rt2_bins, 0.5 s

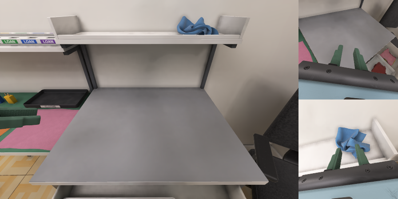R 771 -210 586, 86 0 -51, 0 -100 0, 37. L 462 284 332, 61 -61 -51, -70 -71 0, 30. Base. Head 0 36. Camera 244 0 539, 81 0 -59, 0 -100 0

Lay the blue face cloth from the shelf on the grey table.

0 140 129 128 128 127 128 169 128 128 128 128 128 128 186 128 128 128 128 128
